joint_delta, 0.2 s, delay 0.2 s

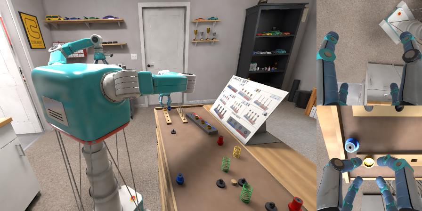R joints 74 39 -68 85 -98 90 65, 507 -156 933, 0 -1 -100, -99 10 0, 40, tips 0 -27 123, 27 0 124, 0 27 123, -27 0 123. L joints 96 85 -64 113 -63 104 -36, 368 329 1179, -1 0 -100, 0 -100 0, 126, tips 0 73 123, 73 0 123, 0 -73 123, -73 0 123. Torso joints 467. Base. Camera -344 -677 1327, 77 52 -37, 55 -83 -4

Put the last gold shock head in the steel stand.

R473485483484473467494500t500499500i500500500m500500500r500500500 B500500500
